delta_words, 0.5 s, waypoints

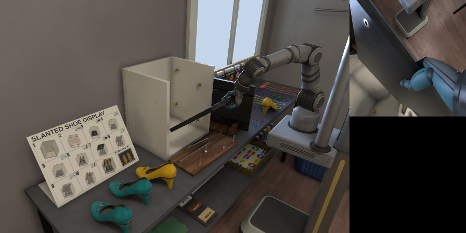R 233 447 1042, -71 46 54, 39 89 -25, 6, tips 13 31 103, 20 50 105, 5 50 105. Base. Camera 773, 1 45 89, 100 -2 0

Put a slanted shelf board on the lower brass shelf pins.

R left 124 down 16 away 109 tipaway 5 tipleft 5 close 6t506544465i496475487m498471479 B500500500
